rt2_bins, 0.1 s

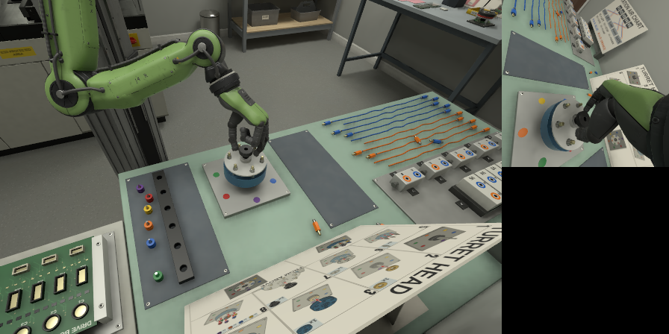R 413 -325 968, -6 -31 -95, 98 -17 0, 22, tips 14 21 124, 15 72 125, 7 44 74, -9 40 66. Base. Camera 457 -740 1365, -5 67 -74, 99 13 5

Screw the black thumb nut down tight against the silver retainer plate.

0 128 128 128 128 128 128 205 129 132 128 128 125 128 128 128 128 128 128 128 128 128 128
